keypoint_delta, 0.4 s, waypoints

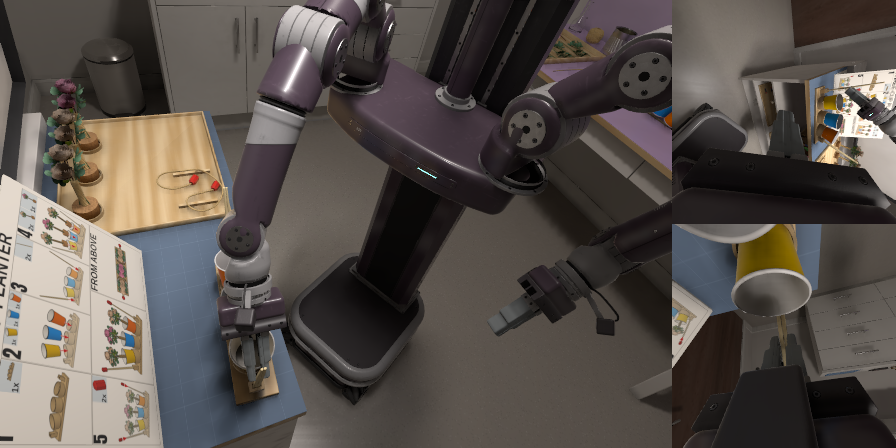R -28 624 231, 17 81 -56, 95 1 30, 11. L 377 582 314, -65 70 -29, -74 -67 4, 0. Base. Camera 762, 11 75 66, 99 -15 0

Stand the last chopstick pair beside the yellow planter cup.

R500511503509502504489502497 L500500501500500499500500499 B500500501
